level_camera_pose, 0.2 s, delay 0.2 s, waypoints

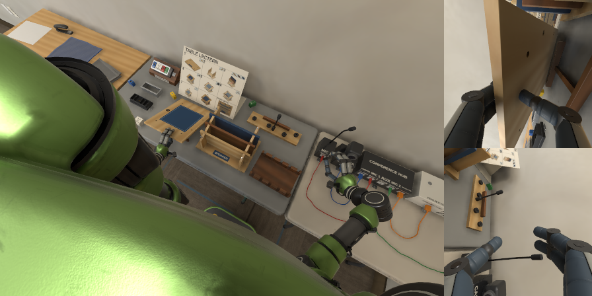R 461 747 285, -15 17 98, 14 -97 19, 48, tips 0 -33 146, 12 32 147, -12 32 146. L -275 897 498, 32 -9 94, 3 100 8, 4, tips 0 9 139, 12 -12 146, -12 -13 146. Base. Camera 1765, 0 91 41, 100 0 0
R615687321485517598514403519048t500500500i500500500m500500500 L431724374532491594503600508004t500500500i500500500m500500500 B500500500

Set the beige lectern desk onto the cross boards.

R615687321485517597513403519048 L431711373530474592508597525000t500482493i500527483m500529482
